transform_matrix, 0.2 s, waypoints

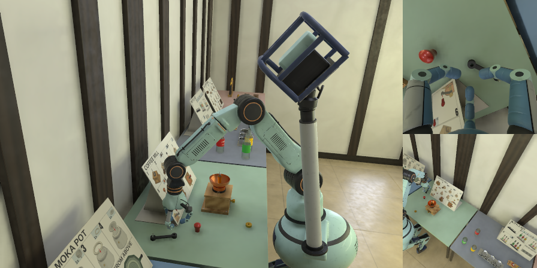R 405 267 63, 0 -1 -100, 85 53 -1, 36, tips 0 -26 133, 23 13 133, -22 13 132. Base. Camera -61 1213 855, 34 -87 -36, -93 -37 3
matrix: -0.526 0.850 -0.003 0.405 0.850 0.526 -0.008 0.267 -0.005 -0.007 -1.000 0.063; gripper: 0.036; thumb: 0.000 -0.026 0.133; index: 0.023 0.013 0.133; middle: -0.022 0.013 0.132
base: 0.000 0.000 0.000

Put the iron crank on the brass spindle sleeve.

matrix: -0.535 0.845 -0.002 0.407 0.845 0.535 -0.003 0.271 -0.001 -0.004 -1.000 0.049; index: 0.023 0.014 0.132; middle: -0.023 0.013 0.132
